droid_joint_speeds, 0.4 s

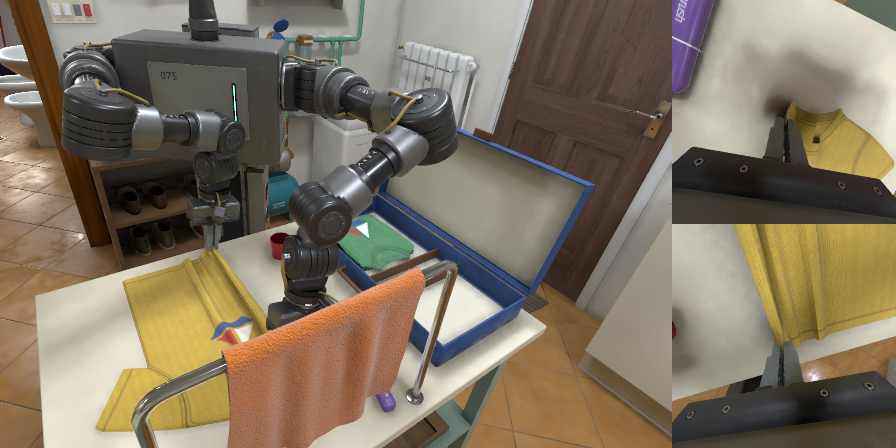R joints 92 -23 -106 122 -83 -4 22, 257 26 43, 8 -12 -99, 55 -83 15, 4. L joints 98 34 -121 99 -52 -8 6, 585 256 37, 26 -8 -96, 52 -83 20, 4. Torso joints 702. Base. Camera 1030 282 624, -84 5 -54, 1 100 7

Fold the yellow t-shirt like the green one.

[-0.01, -0.02, -0.01, -0.01, 0.00, 0.00, 0.01, 0.96, -0.01, 0.01, 0.00, 0.01, 0.01, -0.01, -0.01, 0.96, 0.000, 0.000, 0.000, 0.000]
